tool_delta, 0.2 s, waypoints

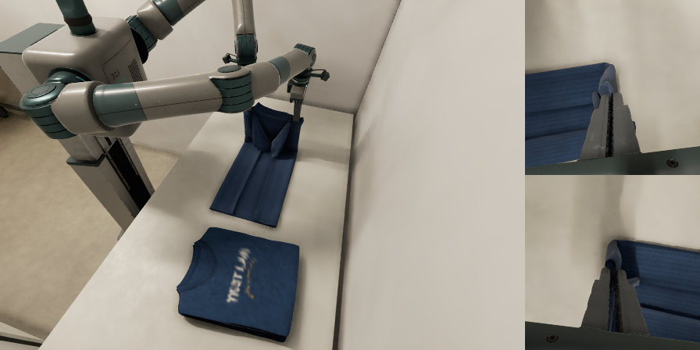R 165 613 848, 7 99 10, -27 12 -95, 8. L -38 611 908, 2 99 10, 27 -10 96, 4. Base. Camera 839, 3 76 65, 100 -4 0

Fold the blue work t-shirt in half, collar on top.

R500502498500500500501 L500499498500500500498 B500500500
